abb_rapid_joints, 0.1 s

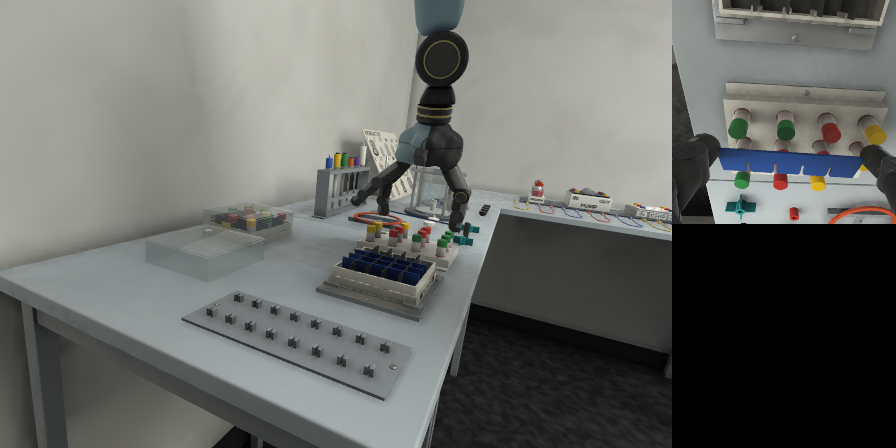R joints -12 63 -18 127 -10 -10 13, 507 -110 101, 3 -24 -97, 100 3 3, 119, tips 0 -67 180, 30 126 156, 0 76 179, -30 127 155. Torso joints 786. Camera 352 608 235, 41 -88 -23, -89 -44 9
MoveAbsJ [-11.8,63.1,-17.6,126.7,-10.3,-9.9,12.7], vmax, fine, tool0;
g_MoveTo 119.5;
Set_thumb [0.0,-67.0,180.0];
Set_index [30.3,125.9,155.6];
Set_middle [0.0,75.8,179.0];
Set_ring [-30.3,126.8,155.0];
Set_torso [786.3];

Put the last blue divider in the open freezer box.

MoveAbsJ [-2.8,60.8,-11.4,126.9,-15.1,-9.9,10.9], vmax, fine, tool0;
g_MoveTo 104.6;
Set_thumb [0.0,-55.4,181.1];
Set_index [30.3,125.4,156.0];
Set_middle [0.0,61.1,180.5];
Set_ring [-30.3,128.1,153.7];
